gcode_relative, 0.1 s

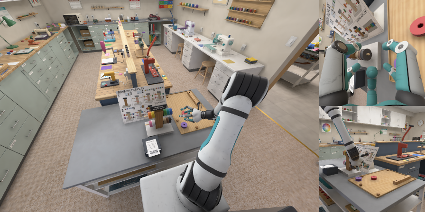R 519 -183 146, 58 62 -53, -64 -5 -76, 61, tips 0 -53 147, 50 -17 147, 24 33 147, 13 -17 94, -39 -12 147. Base. Camera 20 162 844, 67 -20 -71, -28 -96 0

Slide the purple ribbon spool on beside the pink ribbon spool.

G91 G1 X-1.4 Y-2.0 Z-4.1 A-2.7 B-1.9 C2.0 S60.6
